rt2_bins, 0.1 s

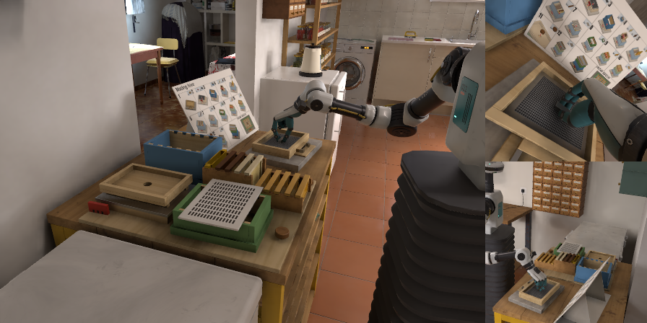R 495 -489 57, 4 0 -100, 96 -27 4, 6, tips 15 35 124, 23 57 126, 6 56 125, -10 43 56, -22 41 51. Base. Camera 441 858 572, 14 -90 -42, -99 -16 1

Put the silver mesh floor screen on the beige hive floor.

0 128 128 128 128 128 128 255 128 119 132 129 133 130 128 133 130 128 128 128 128 128 128 128 128 128
